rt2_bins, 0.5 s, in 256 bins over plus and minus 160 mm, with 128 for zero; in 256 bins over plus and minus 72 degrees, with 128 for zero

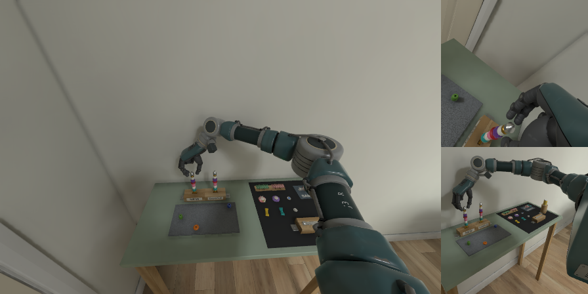R 618 -104 156, 0 0 -100, 29 96 0, 25, tips 15 27 124, 23 67 126, 6 66 125, -9 40 66, -21 40 59. Base. Camera 137 -38 573, 79 -32 -53, -38 -93 0

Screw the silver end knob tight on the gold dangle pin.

0 128 128 128 128 128 128 230 128 134 128 128 119 128 128 121 128 128 128 128 128 128 128 128 128 128
